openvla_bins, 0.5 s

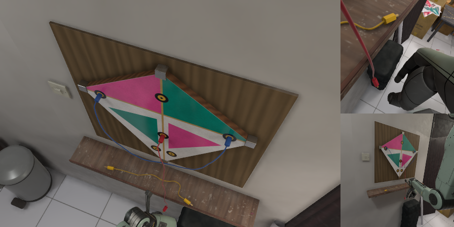R -38 438 1323, -19 18 97, 91 40 10, 15, tips 19 32 149, 20 81 150, 8 52 90, -13 48 80. Camera 2106, 0 -52 -85

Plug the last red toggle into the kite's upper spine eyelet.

131 125 134 128 127 129 33 128 128 128 128 128 128 128 128 128 128 128 128
